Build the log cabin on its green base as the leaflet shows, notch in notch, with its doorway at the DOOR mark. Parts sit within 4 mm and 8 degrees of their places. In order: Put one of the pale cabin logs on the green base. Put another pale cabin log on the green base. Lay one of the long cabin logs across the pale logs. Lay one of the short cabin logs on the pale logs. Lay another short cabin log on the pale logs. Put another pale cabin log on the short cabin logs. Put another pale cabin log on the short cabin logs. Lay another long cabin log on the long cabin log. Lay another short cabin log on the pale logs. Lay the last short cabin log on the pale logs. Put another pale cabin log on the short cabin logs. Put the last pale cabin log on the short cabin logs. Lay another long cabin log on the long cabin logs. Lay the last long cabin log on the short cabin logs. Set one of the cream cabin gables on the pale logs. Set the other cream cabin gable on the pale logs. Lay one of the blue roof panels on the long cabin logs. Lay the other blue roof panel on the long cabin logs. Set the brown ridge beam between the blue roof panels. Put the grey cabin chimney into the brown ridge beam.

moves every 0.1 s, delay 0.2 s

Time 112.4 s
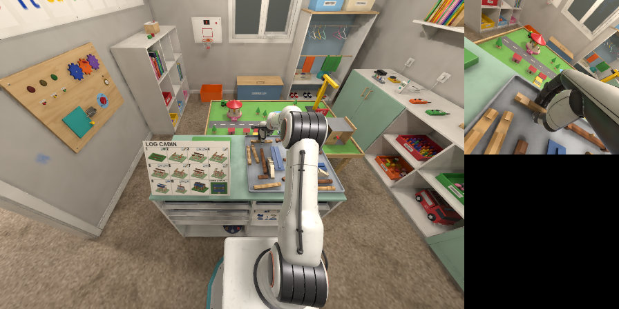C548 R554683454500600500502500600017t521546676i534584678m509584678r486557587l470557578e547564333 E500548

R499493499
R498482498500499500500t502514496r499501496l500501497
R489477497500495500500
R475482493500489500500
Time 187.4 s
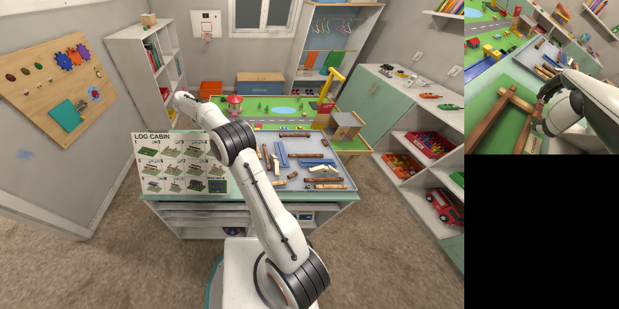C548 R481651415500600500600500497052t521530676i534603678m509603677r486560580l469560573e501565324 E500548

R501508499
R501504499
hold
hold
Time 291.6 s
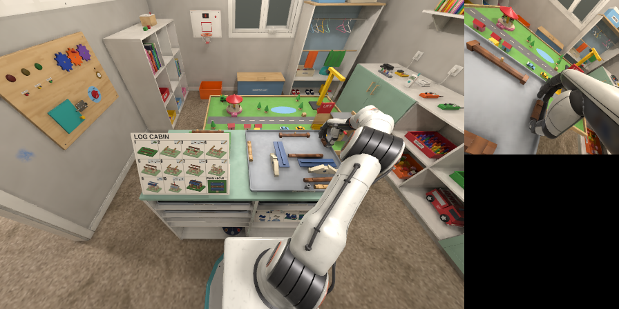C548 R646661428500600500503500600064t522524677i534608678m509609678r486557594l470555585e586568319 E500548

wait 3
Rt500503500i500497500m500497500
Rt500506500i500495500m500495500
Ri500495500m500495500
Rt500505500i500495500m500495500
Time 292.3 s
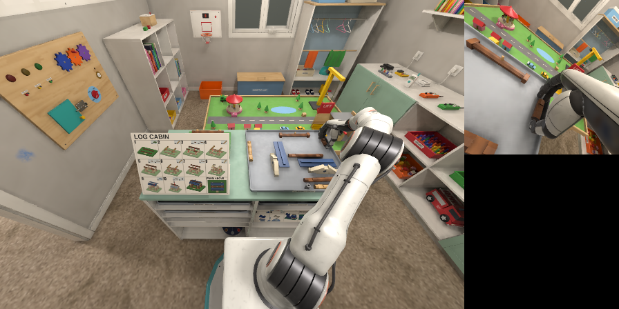C548 R646663428500600500503500600063t522524677i534608678m509608678r486557594l470555585e586568319 E500548

Rt499500500i500495500m500495500
Rt500502500i499499500m500499500
Rt500507499i499499500m500499499r500500498l501501498
Rt501512498i499498499m500498498r500500496l501501496
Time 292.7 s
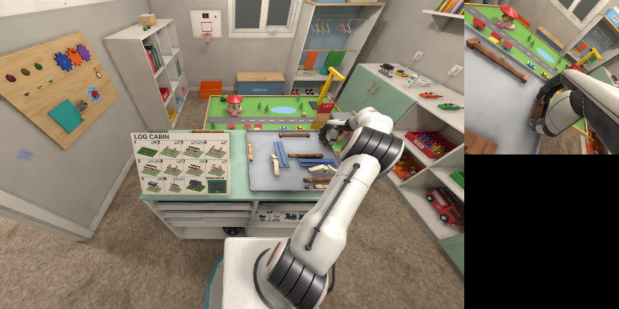C548 R646663428500600500503500600054t522528677i534603678m509603678r486557594l470555585e586568319 E500548

Ri500496499m499496498r500500496
Rt501511498i500494499m499494499r500500496l501501496
R499497499r500500496l501501496
R499487499r500500496
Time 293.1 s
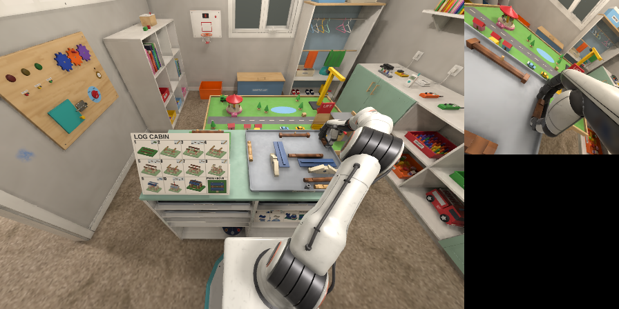C548 R646663428500600500503500600052t522530677i534603678m509603678r486557590l470556581e586568319 E500548

R497477500i499494499r500501496l500501497
R485473503500504500500r500501496l500501497
R470478507500508500500
R458485510500511500500i499493499r499501497l500501497
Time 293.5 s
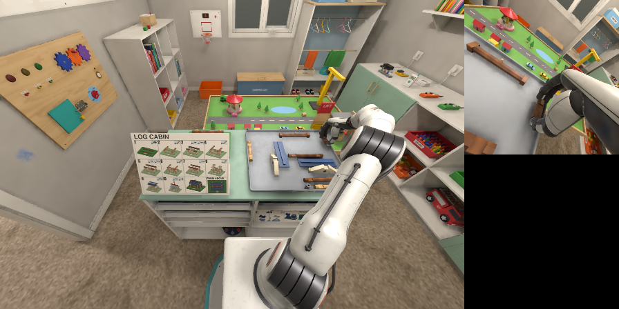C548 R646658428500600500503500600052t522530677i534602678m509603678r486557585l470557577e585566319 E500548

R452491512500513500500
R449495513499513500500i499492499m501500500r499502498
R448495513499513499500
R450496513500513499500
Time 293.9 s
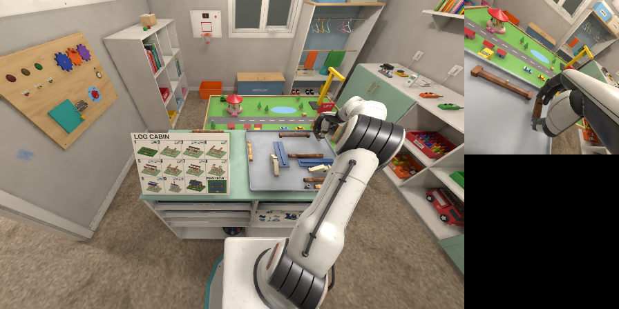C548 R630651433500600500519500598048t521532676i534603678m508598677r486558581l469559573e574556317 E500548

R449495513500513500500r500502499l500501499
R451496512500513500500
R452496512500513499500
R451496512499513499500
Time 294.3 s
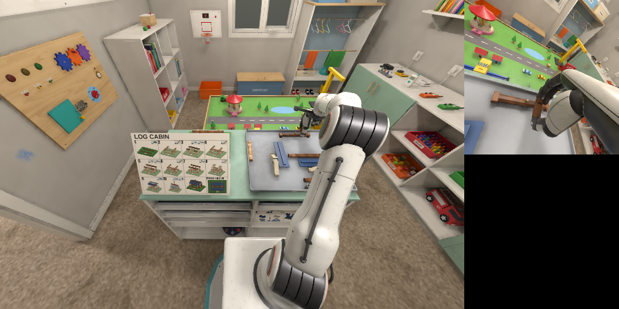C548 R610650438500600500536500593048t521532676i534603678m509599677r486560580l469559573e561550317 E500548

R449496512499513500500
R448496509500514500500
R447496505500514500500
R447495499500514500500
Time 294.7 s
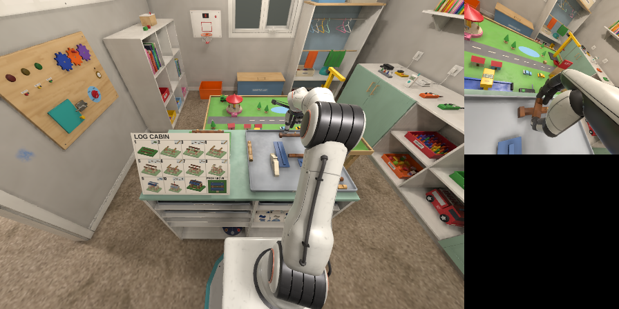C548 R586648445500600500556500583048t521532676i534603678m509599677r486561580l469560572e551549319 E500548

R448496495499514500500
R449497491499514500500
R449497489499514500500
R450497486499514500500
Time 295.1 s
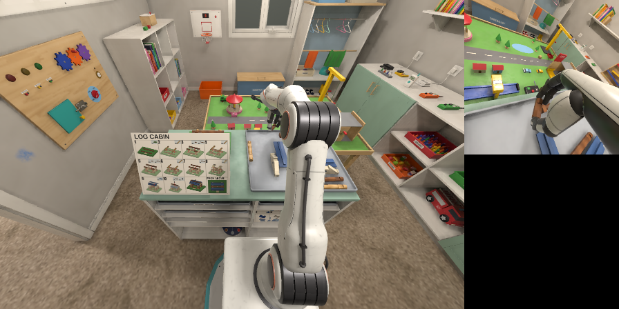C548 R566647446500600501571499570048t521532676i534603678m509599677r486561580l469560572e540549320 E500548

R450497483498513500500
R451497481498513501500t503509499
R451497480498513501500
R452498479498513501500
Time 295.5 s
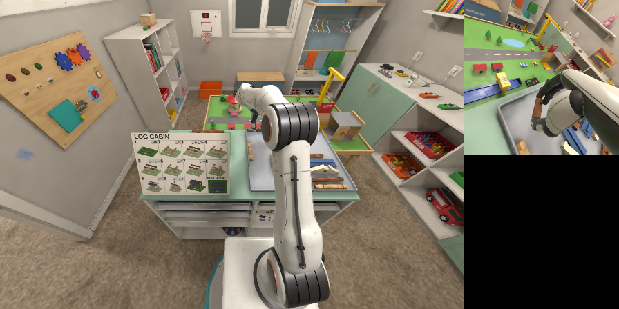C548 R541645440501600501586499551048t521532676i534603678m509599677r486561580l469560572e529550320 E500548

R452498478498513501500
R452498477498513501500
R452498477498513501500
R453497477498513501500
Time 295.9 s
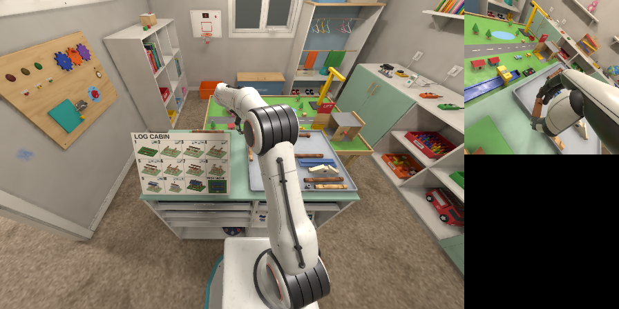C548 R519644432501600501595499533048t522532676i534603678m509599677r486561580l469560572e520552320 E500548

R453497477498513501500
R452498476498513501500
R454499477498513501500
R463503481498510501500
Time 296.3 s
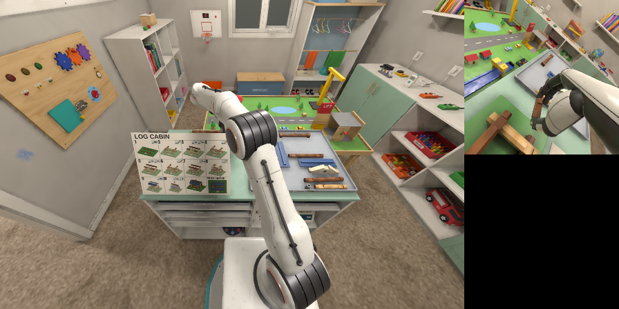C548 R498642423501600501599499513048t522532677i534603678m509599677r486561580l469560572e509557321 E500548

R476509487499507501500
R489509493
R497504497498501502500
hold
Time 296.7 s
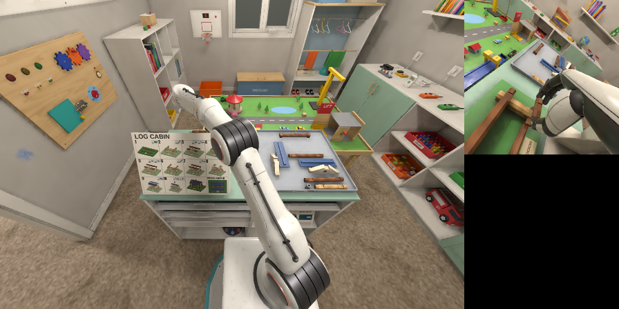C548 R483643416501600501600499499048t522532677i534603678m509599677r486561580l469560572e501564323 E500548

hold
hold
hold
hold
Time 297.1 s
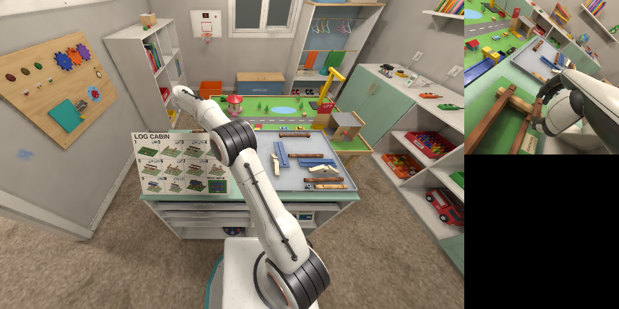C548 R481645415500600499600500497048t522532677i534603678m509599677r486561580l469560572e501565324 E500548

R503499499
hold
hold
hold
R500500498501502500500
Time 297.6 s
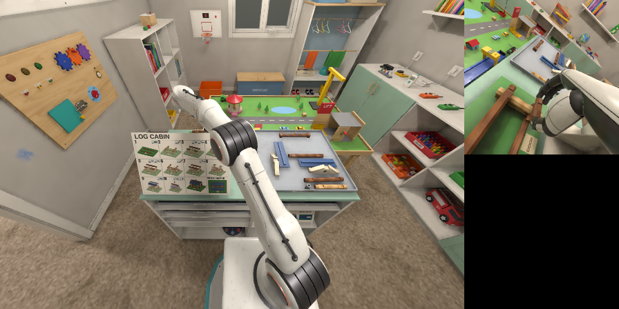C548 R481645415500600499600500497048t522532677i534603678m509599677r486561580l469560572e501565323 E500548

R500501498501503500500
R500502498500504500500
R500501498500505500500
R500501498500505500500
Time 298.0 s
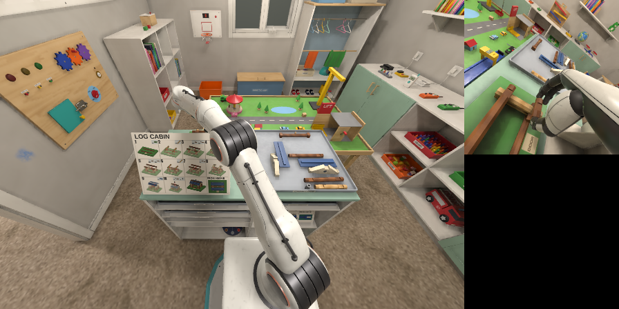C548 R481645415500600500600500494048t522532677i534603678m509599677r486561580l469560572e501565324 E500548

R500501498500504500500
R501503498500503500500
R501504498501502500500
R501506499
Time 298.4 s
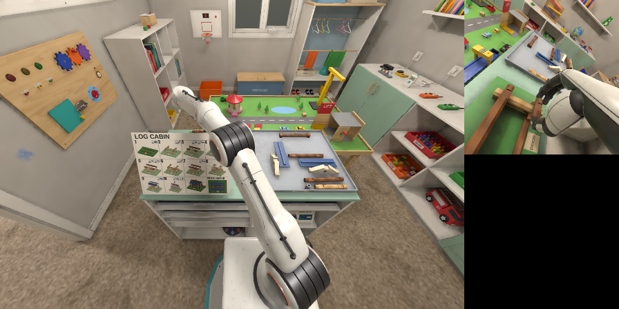C548 R481646414500600500599500487048t522532677i534603678m509599677r486561580l469560572e500568325 E500548

R500506499500501500500t501508499i499491498m500501501
R501503499
R501500499
hold
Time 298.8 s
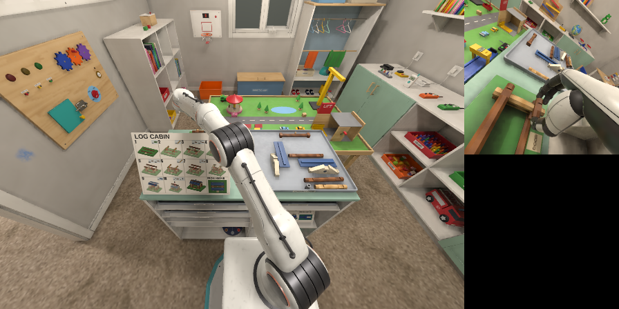C548 R481649414500600500599500484048t522531677i535603678m509599678r486561580l469560572e500569326 E500548

hold
Rt501505499i499496499
Rt501500500i500500501
Rt500499500i500501500m500501500
Rt500498500i500501500m500502500
R501500499t500498500i500502499m500503500
Rt500497500i500503500m500503500
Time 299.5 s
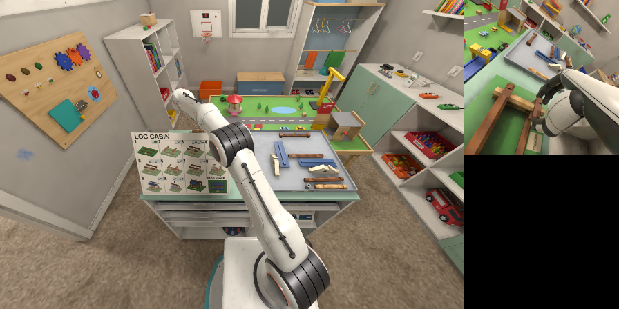C548 R481649414500600500599500484051t522530677i535604679m509600678r486561580l469560572e500569326 E500548

R501499499t500495500i500505500m500508500r500497504l501498504
Ri499503500r500496505l500499505
Ri499501500m500504500r500498508l500498504
Rr500499505l501497505
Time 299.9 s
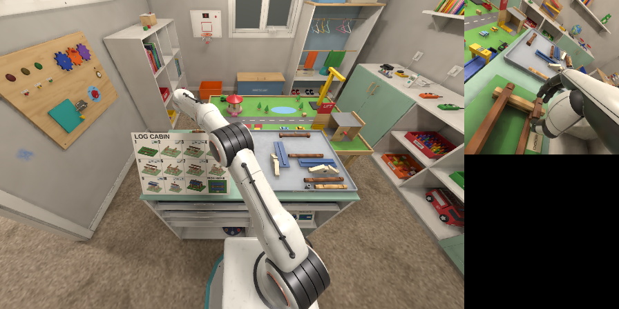C548 R481650414500600500599500484059t522527677i535608678m509605678r486560581l469559573e500569326 E500548

Rl501497505
Rr500500503l501500503
Rr500500503l501500503
Rr500500503
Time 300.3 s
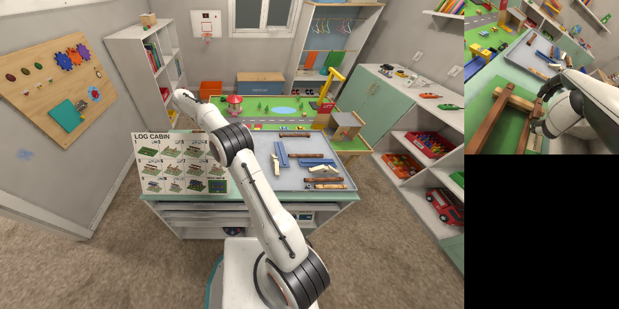C548 R481650414500600500599500484064t522524677i534609678m509609678r486557589l469555581e500569326 E500548

R501495499r500500503l500500503
R501489499l500500502
R501485499
R502484498r500500501
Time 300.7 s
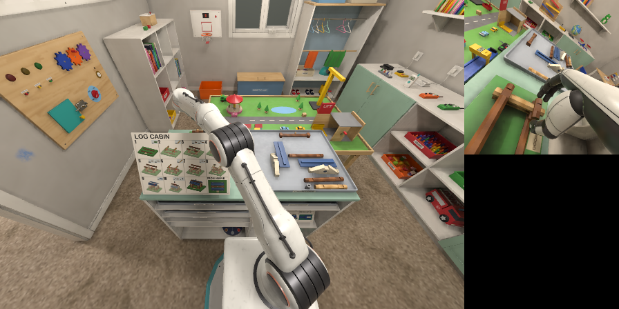C548 R481649414500600500599500484064t522524677i534609678m509609678r486557592l470556583e500569326 E500548

R502488499
R501494499
hold
hold
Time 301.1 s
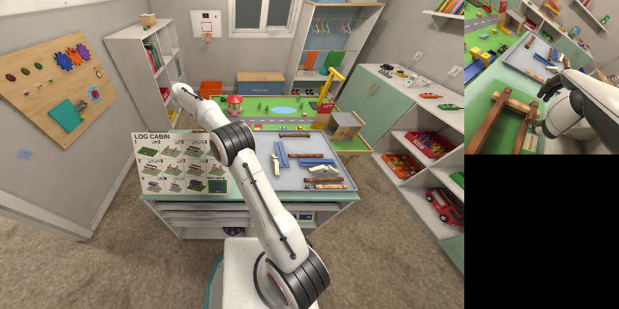C548 R481643414500600500599500484064t522524677i534609678m509609678r486557594l470556585e500567325 E500548

hold
R503488498t500506500i500494500m500494500
R508480498t500511500i500488500m500488500
R524487498500498500500t500512500i500487500m500488500
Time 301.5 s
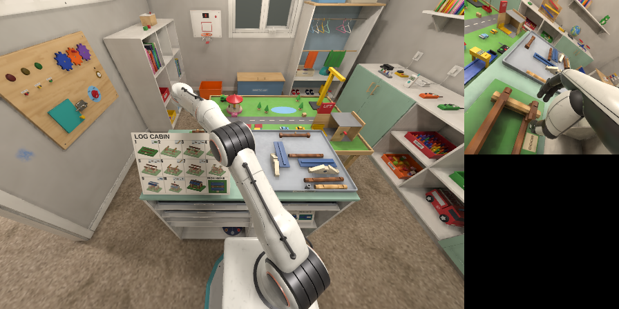C548 R481643414500600500599500484063t522524677i534609678m509609678r486557594l470556585e500568325 E500548

R539503497499496500500t500511500i500487500m500487500
R547511497499496501500t500510500i500487500m500487500
R548514497500496500500t500510500i500487500m500487500
R548515497500496500500t500511500i500493500m500494500
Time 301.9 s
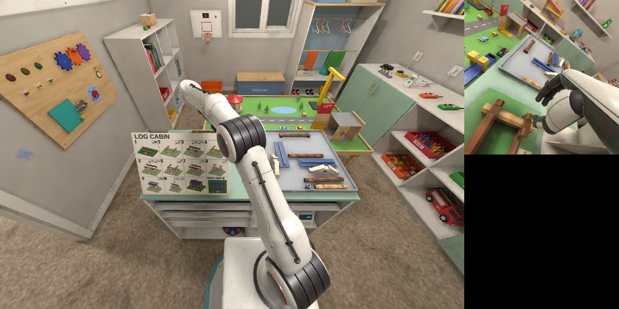C548 R493640413500600499599500488032t522539677i534592678m509592678r486557594l470556585e505560322 E500548

R548515497500496500500t500500499i500497499m500498499
R549515497500496499500t500504499i499496499m500496499r500500498l500500498
R546515497501496499500t499504500i500499500m500498500r499500500l501500500
R537512497t500503500i500499500m500499500
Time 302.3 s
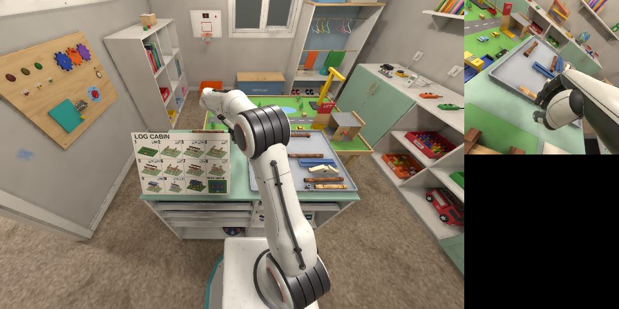C548 R514648412499600499600501495014t522547676i534582678m509583678r486557594l470556585e515551318 E500548

R527507498500498499500t500506499i500498499m500498499r500501498l500500498
R514503499t500501500i500501500m500500499r501500500l500500501
Rm500501501r500500501l500500501
Rm500502501
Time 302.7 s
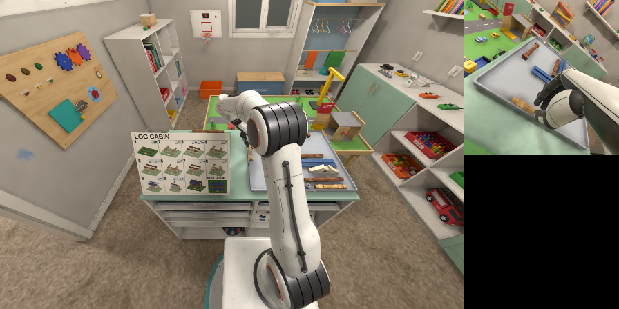C548 R528653411499600499600501499005t522553676i534579677m509580677r486558592l470556583e522547315 E500548

hold
R501501499
R501507499
R501513499
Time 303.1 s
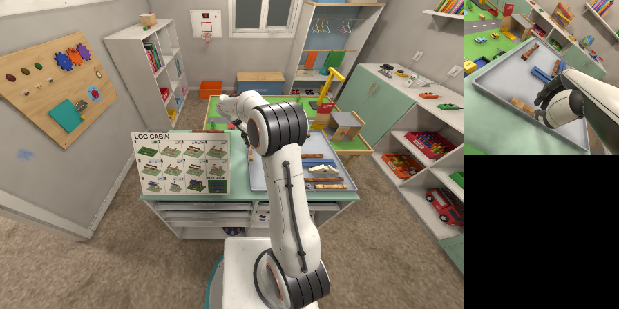C548 R528653411500600499600500499008t521552676i534581678m509581678r486557594l469556585e522547315 E500548

R501515499
R503515499
R508509499
R513503499
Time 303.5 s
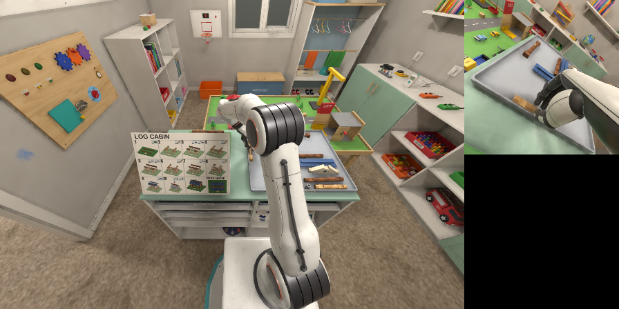C548 R528658411500600499600500499008t521552676i534581678m509581678r486557594l469556585e522549317 E500548

R516503499500501500500
R517504498
R515501499t501502500
R514499499
